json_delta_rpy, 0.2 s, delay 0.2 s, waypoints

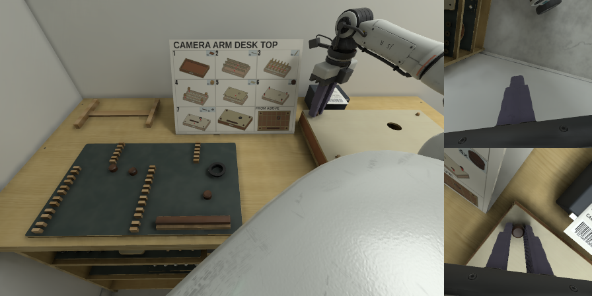R 323 -660 77, 0 0 -100, -20 -98 -1, 21. L 336 368 160, 0 0 -100, -95 31 0, 0. Base. Head -42 46. Camera 130 -54 466, 52 -46 -72, -67 -74 0

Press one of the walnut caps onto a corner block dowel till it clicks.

{"right": {"position": {"x": 0.7, "y": -0.7, "z": -4.5}, "rotation": {"roll": -0.3, "pitch": 0.1, "yaw": 0.0}, "grip": 0.00}, "left": {"position": {"x": 0.1, "y": -0.1, "z": 0.1}}, "head": {"pan": 0.2, "tilt": 0.0}}
